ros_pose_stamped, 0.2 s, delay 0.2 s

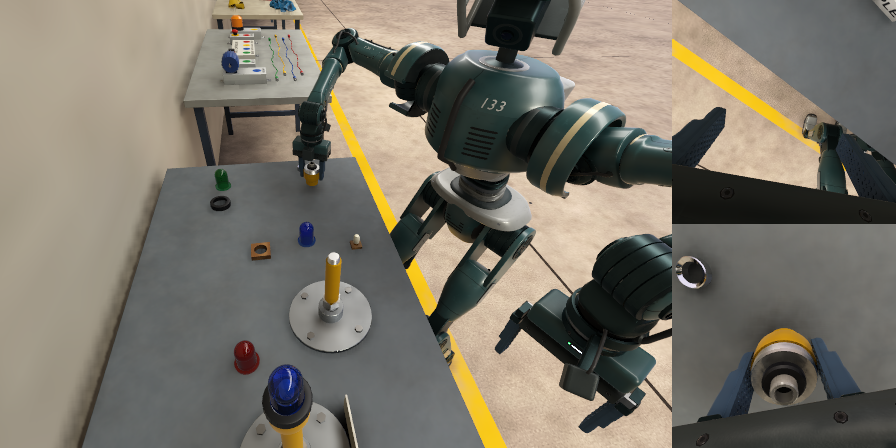R 263 -388 53, -1 -1 -100, -64 77 0, 53. L 415 424 245, 0 0 -100, 0 -100 0, 110. Base. Camera 770 424 684, -45 -60 -66, -82 57 4
right_pose: {position: {x: 0.2635, y: -0.3882, z: 0.0529}, orientation: {x: 0.340, y: -0.940, z: 0.002, w: 0.007}}
right_gripper: {position: 0.0534}
left_pose: {position: {x: 0.4153, y: 0.4240, z: 0.2446}, orientation: {x: -1.000, y: 0.000, z: 0.000, w: 0.000}}
left_gripper: {position: 0.1100}
base: {forward: 0.0000, left: 0.0000, turn_left: 0.000}

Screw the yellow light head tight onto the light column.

right_pose: {position: {x: 0.2944, y: -0.3288, z: 0.0906}, orientation: {x: 0.466, y: -0.885, z: 0.003, w: 0.006}}
right_gripper: {position: 0.0455}
left_pose: {position: {x: 0.4153, y: 0.4241, z: 0.2445}, orientation: {x: -1.000, y: 0.000, z: 0.000, w: 0.000}}
base: {forward: -0.0001, left: -0.0002, turn_left: 0.000}
